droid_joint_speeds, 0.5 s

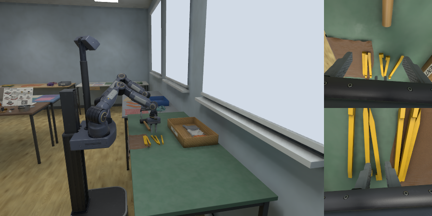R joints -61 82 -71 90 -119 -64 63, 491 -32 79, 0 0 -100, -99 -15 0, 26. L joints 38 43 49 103 -38 52 -62, 464 161 138, 0 -37 -93, 100 1 0, 100. Torso joints 596. Base. Camera 260 -1587 688, 19 95 -25, 98 -19 0

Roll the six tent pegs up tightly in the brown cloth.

[0.03, 0.16, 0.14, -0.07, 0.10, 0.13, 0.00, 0.82, 0.08, 0.00, 0.04, -0.02, 0.05, 0.03, -0.09, 0.09, 0.000, 0.000, 0.000, 0.000]
